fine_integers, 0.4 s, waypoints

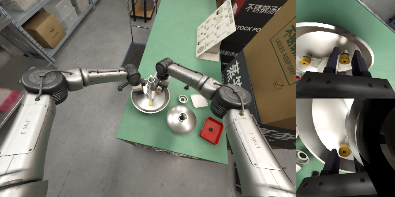R 597 -48 91, -19 6 -98, 32 95 0, 33. L 578 77 91, 4 -19 -98, 98 20 0, 33. Base. Camera 221 4 716, 43 3 -90, 6 -100 0
59722,-4783,9089,-4751,-29085,-450,3318,57840,7666,9139,18899,23148,-1796,3321,0,0,0

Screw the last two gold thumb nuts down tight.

59885,-4172,9089,995,-29466,64,3318,57453,7442,9139,13889,26246,-1303,3321,-3,-5,-3
